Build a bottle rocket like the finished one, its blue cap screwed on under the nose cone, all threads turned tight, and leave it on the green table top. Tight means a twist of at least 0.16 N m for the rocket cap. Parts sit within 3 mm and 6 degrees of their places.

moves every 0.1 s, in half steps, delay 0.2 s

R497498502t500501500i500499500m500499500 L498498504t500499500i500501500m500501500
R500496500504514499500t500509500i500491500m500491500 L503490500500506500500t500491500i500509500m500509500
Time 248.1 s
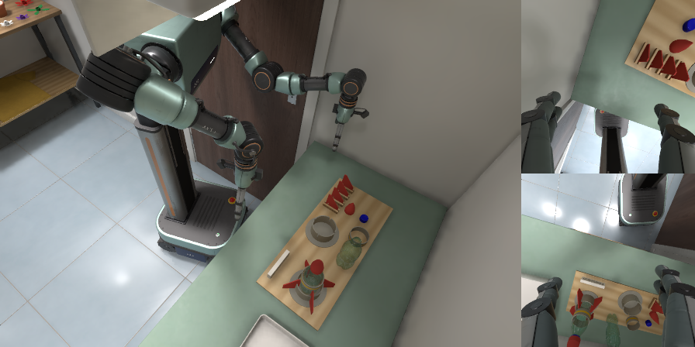C552 R495697383500600500528500596126t500425646i512574647m488574647e439584368 L581715467500600500471500404126t500575645i512426647m488426647e513678503

R503492498512534496500t500512500i500488500m500488500 L512478496500512500500t500488500i500512500m500512500
R507494502521550491500t500511500i500489500m500489500 L517470489500520500500t500489500i500511500m500511500
R509504508528558490500t500508499i500490499m500490499 L517468486500524500500t500498501i500501501m500501501
R517516522538566490500t500507500i500491500m500491500 L516468488499526498500t500489502i500508502m500508502
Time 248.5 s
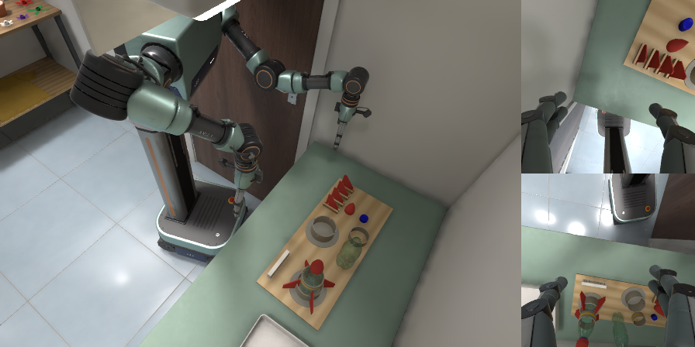C552 R497697383504600508547491588109t500436646i512562647m488562647e431591362 L583712466500600500463500407110t500564646i512437647m488437647e515674502

R527528537546568487500t500506500i500496500m500496500 L514470489499526498500t500500499i500502500m500502500
R535538551550566483500i500500499m500500499 L513472490500528500500t500499499i500502499m500502499
R540546557553564480500t500502501i500494500m500494500 L510472490500528500500t500503499
R539546556555562479500t500499500i500497500m500497500 L508470488500526500500t500488501i500508501m500508501
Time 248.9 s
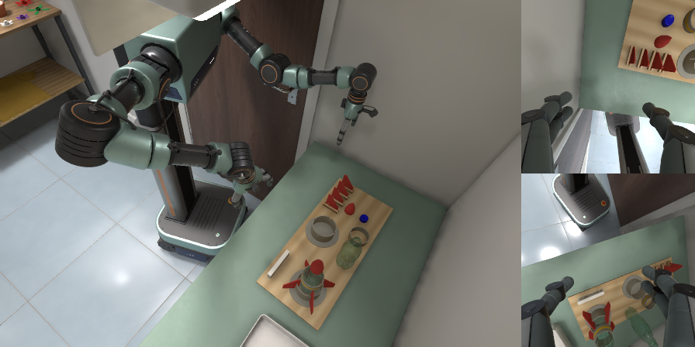C552 R503702390523592533579463549095t500443646i512556647m488556647e420613354 L587706462500600500446500416103t500561646i512441648m488441648e520667501

R534540549551560477500t500502499i500498500m500498500 L510468487500524500500t500500499i500499500m500499500
R524530537542552479500t500510500i500493501m500493501e463582501 L508474491500518500500t500492501i500506501m500506501
R514522527536544481500t500502499i500501500m500501500e462570507 Lt500506499i500496499m500496499
R508516519530538484500e454574513
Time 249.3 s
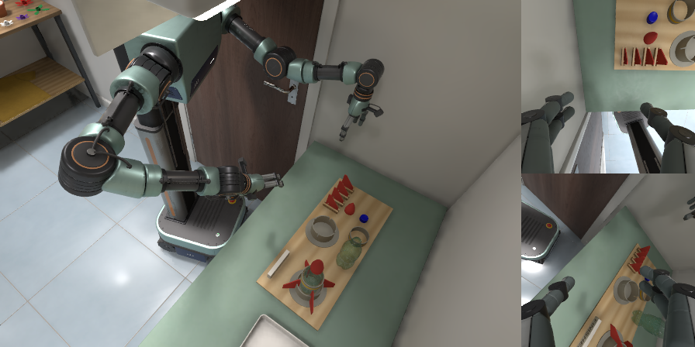C552 R512711400553571547582442495089t500446646i512552647m488552647e413631352 L589700459500600501432501426098t500557646i512443648m488443648e523659500

R504512515529540482500e452568517
R499508511533546481500e452560520 L497498502
R494506505538546483500e441572534
R495502504540542486500
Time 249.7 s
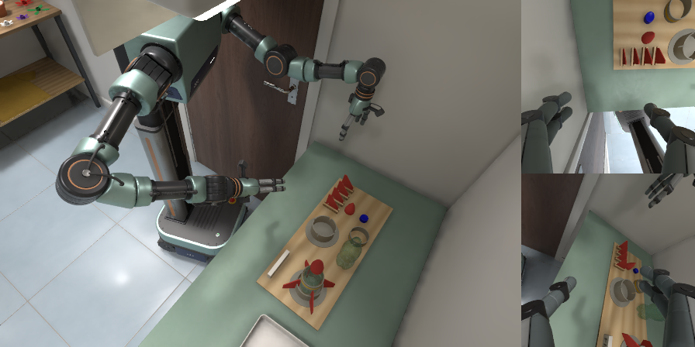C552 R514714403575551542566438458090t500446645i512553647m488553647e404644356 L589700459500600501432500427104t500561646i512440647m488440647e523659500

R499502506538534493500
R510504510531520504500
R522512511522510515500
R532518511517504525500
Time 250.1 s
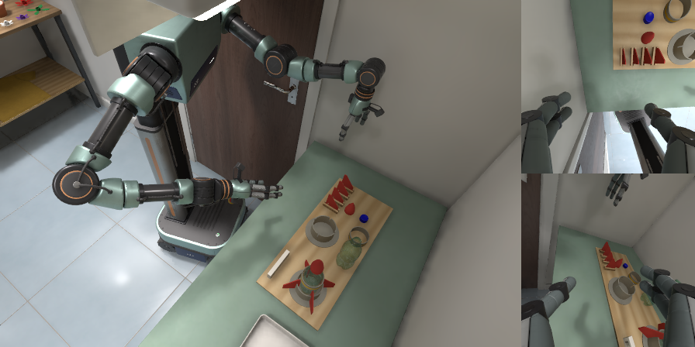C552 R514714404586537535550451428090t500446645i512553647m488553647e392664367 L589700459500600501432500427104t500561646i512440647m488440647e523659500

R533518509514502530500
R532516508512500534500
R529512508509498537500
R525508509507498535500
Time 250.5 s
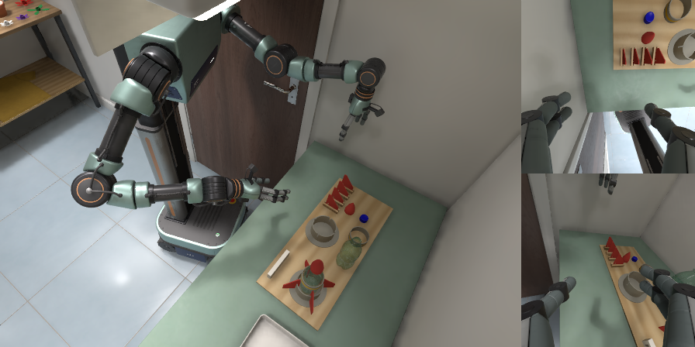C552 R521719405578550537556470423090t500446645i512553647m488553647e396683378 L589700459500600501432500427104t500561646i512440647m488440647e523659500

R522502508506500533500
R519498508506502533500
R515492509504502530500
R510488510502500529500
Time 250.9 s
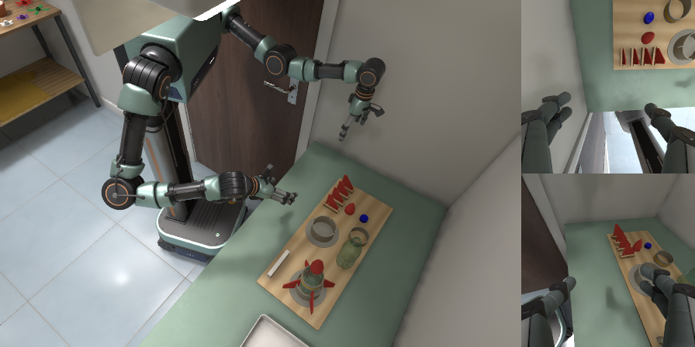C552 R526721406564565540561489421090t500446645i512553647m488553647e410696385 L589700459500600501432500427104t500561646i512440647m488440647e523659500

R506488508501500524500
hold
R498496504
hold
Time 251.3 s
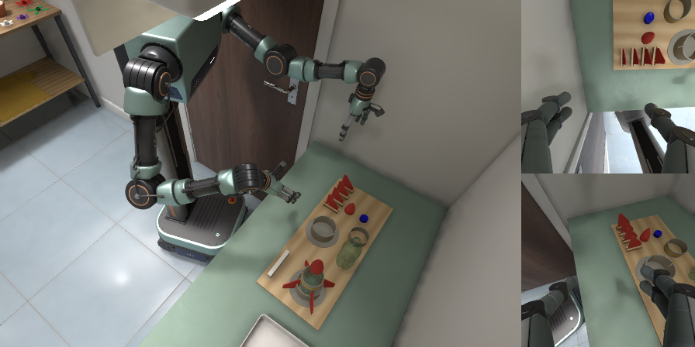C552 R528719407553574541561500421090t500446645i512553647m488553647e421700389 L589700459500600501432500427104t500561646i512440647m488440647e523659500

hold
hold
hold
R498498504 L498496507
hold
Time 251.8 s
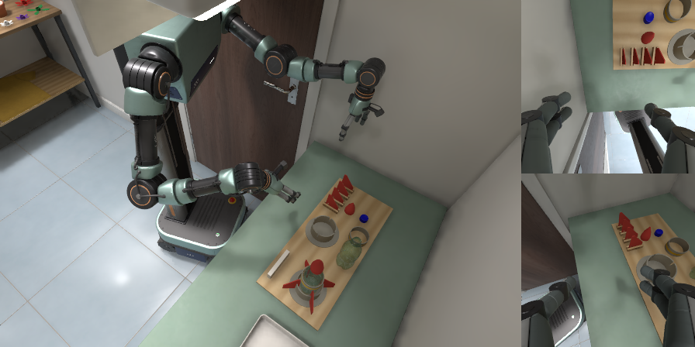C552 R528719407553574541561500421090t500446645i512553647m488553647e421700389 L589700459500600501432500427104t500561646i512440647m488440647e523659500

hold
hold
hold
R498490501e507496502 L498492504e501492502
R498476501e507482502 L498478504e501478502
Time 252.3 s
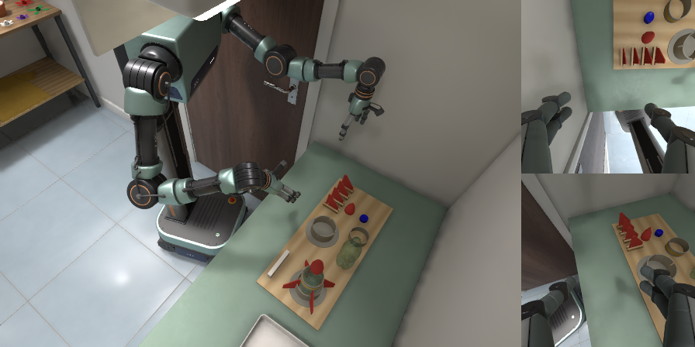C552 R528719408553574541561500421090t500446645i512553647m488553647e421700389 L589700460500600501432500427104t500561646i512440647m488440647e523659500

R500460503e507466502 L497462502e501462502
R498456504e505460503 L497456502e501456502
R498462504e504464505 L497462502e501460502
R497478502e504478505 L498478504e501474502
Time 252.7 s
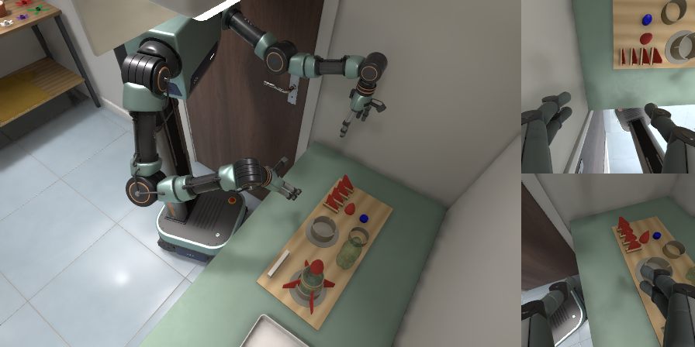C552 R528711408553574541562500421090t500446645i512553647m488553647e421694389 L589692460500600501432500427104t500561646i512440647m488440647e523654500

hold
hold
hold
hold
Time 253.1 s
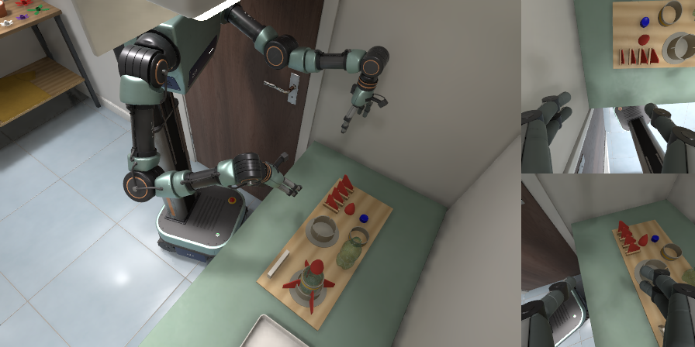C552 R528710408553574541561500421090t500446645i512553647m488553647e421692389 L589691460500600501432500427104t500561646i512440647m488440647e523651500

hold
B502497497
B507488490
B513477481
L498500491500500500500 B519466473
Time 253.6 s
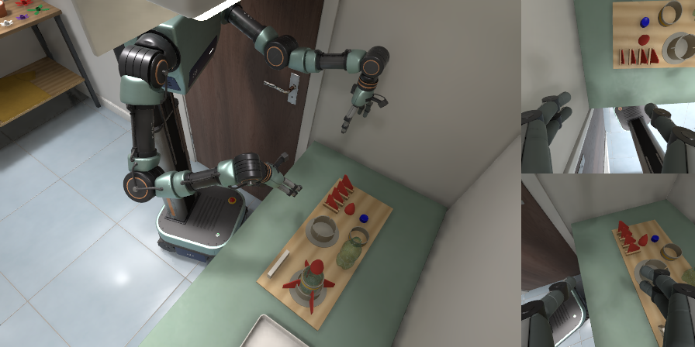C552 R527710407553574541561500421090t500446645i512553647m488553647e420692387 L589691459500600500432500427104t500561646i512440647m488440647e523651497

B523457465
B527449459
B529445456
B532441452
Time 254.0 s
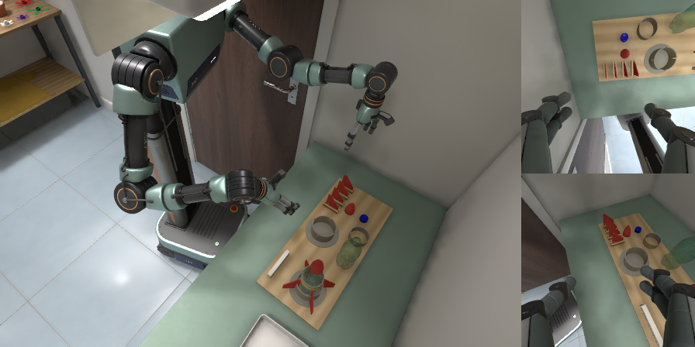C552 R523710381556574536554500416090t500446645i512553647m488553647e414692370 L589691428500600500426500433104t500561646i512440647m488440647e527651469

B531441451
B530443453
B528446455
B526452460
